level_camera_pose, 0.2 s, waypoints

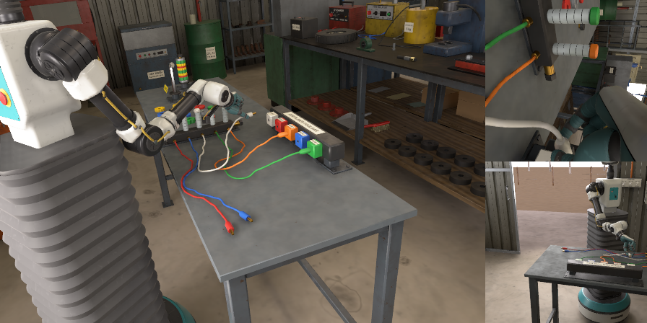R -37 499 1411, 70 66 28, -38 0 93, 4, tips 15 34 124, 16 61 125, 6 45 63, -10 43 56, -22 42 51. Base. Camera 1474, -4 44 89, 100 9 0
R491625603570566528462500593004t500500500i500500500m500500500r500500500l500500500 B500500500

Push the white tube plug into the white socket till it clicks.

R498626608570566527464500593000t503518493i502484494r499500500
